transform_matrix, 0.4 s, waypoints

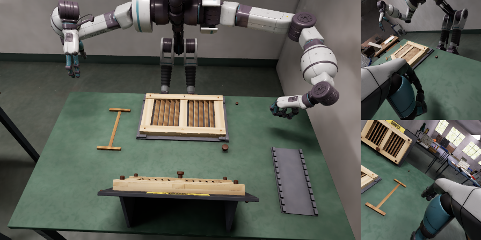R 501 -459 279, 0 0 -100, 100 0 0, 119, tips 21 -14 152, 30 130 154, 6 130 155. L 648 543 103, -2 -3 -100, 28 96 -3, 2, tips 24 -41 133, 27 -72 135, 9 -55 79. Base. Camera 1493 81 1055, -64 -3 -76, -4 100 0
right matrix: 0.001 1.000 0.002 0.501 1.000 -0.001 -0.004 -0.459 -0.004 0.002 -1.000 0.279; gripper: 0.119; thumb: 0.021 -0.014 0.152; index: 0.030 0.130 0.154; middle: 0.006 0.130 0.155
left matrix: -0.959 0.284 -0.017 0.648 0.284 0.958 -0.027 0.543 0.008 -0.031 -0.999 0.103; gripper: 0.002; thumb: 0.024 -0.041 0.133; index: 0.027 -0.072 0.135; middle: 0.009 -0.055 0.079
base: 0.000 0.000 0.000

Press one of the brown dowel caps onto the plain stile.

right matrix: 0.001 1.000 0.002 0.502 1.000 -0.001 -0.004 -0.459 -0.004 0.002 -1.000 0.279; thumb: 0.021 -0.013 0.152
left matrix: -0.984 -0.180 0.005 0.670 -0.180 0.983 -0.045 0.423 0.003 -0.046 -0.999 0.103; gripper: 0.000; thumb: 0.025 -0.047 0.131; index: 0.028 -0.065 0.133
